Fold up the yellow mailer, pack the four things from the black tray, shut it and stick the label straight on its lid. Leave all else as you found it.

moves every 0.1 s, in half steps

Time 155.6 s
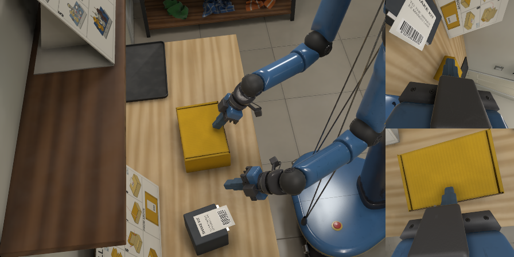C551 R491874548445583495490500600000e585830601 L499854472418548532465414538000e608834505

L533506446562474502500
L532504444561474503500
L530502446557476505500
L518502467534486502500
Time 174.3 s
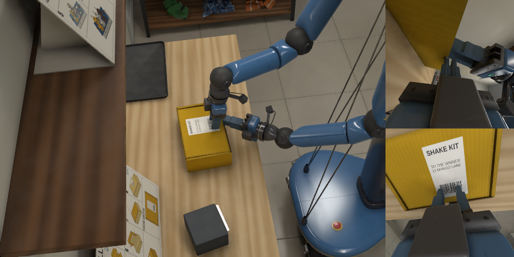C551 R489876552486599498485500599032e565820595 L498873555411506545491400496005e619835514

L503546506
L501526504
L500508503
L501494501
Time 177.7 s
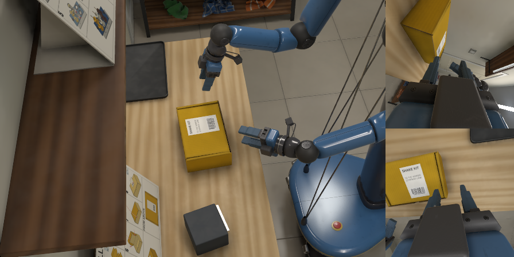C551 R482856584470595495484500599050e572827610 L513861528412514546483401498050e640833518

L501496501
L501498501
hold
hold
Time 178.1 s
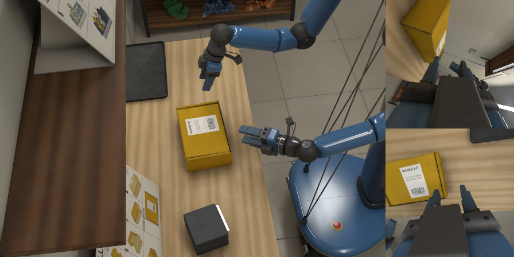C551 R482856584470595495484500599050e572827610 L513860528412514546483401497050e640833518

hold
hold
hold
hold
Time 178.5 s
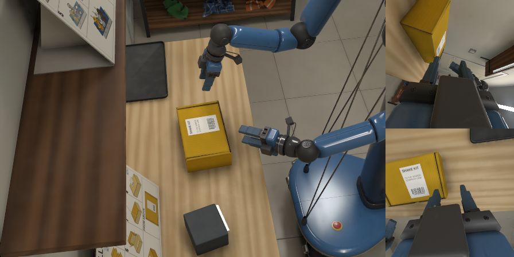C551 R482856584470595495484500599050e572827610 L513860528412514546483401498050e640833519

done
